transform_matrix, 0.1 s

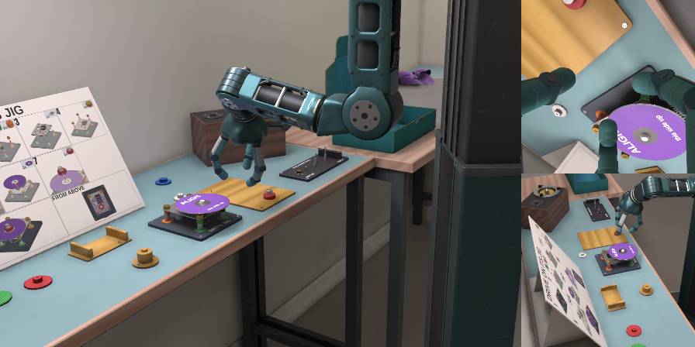R 325 -215 95, 15 -23 -96, 27 94 -18, 56, tips 0 -41 152, 28 16 152, -30 17 153. Base. Camera 177 1090 543, 8 -94 -32, -100 -7 -3
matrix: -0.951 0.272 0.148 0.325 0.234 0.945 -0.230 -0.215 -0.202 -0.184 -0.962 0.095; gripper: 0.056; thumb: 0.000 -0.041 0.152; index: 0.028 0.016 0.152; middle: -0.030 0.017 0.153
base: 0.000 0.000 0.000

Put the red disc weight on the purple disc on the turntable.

matrix: -0.921 0.353 0.165 0.301 0.306 0.917 -0.255 -0.235 -0.241 -0.185 -0.953 0.092; gripper: 0.034; thumb: 0.000 -0.029 0.153; index: 0.019 0.011 0.152; middle: -0.019 0.011 0.153
